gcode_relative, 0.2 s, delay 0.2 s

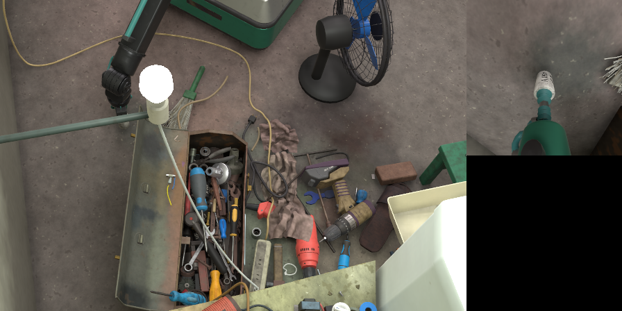R 743 -8 60, 0 0 -100, -67 74 1, 0. Camera 1476 691 1757, -42 -18 -89, -52 85 7

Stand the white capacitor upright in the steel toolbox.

G91 G1 X-11.4 Y8.1 Z29.8
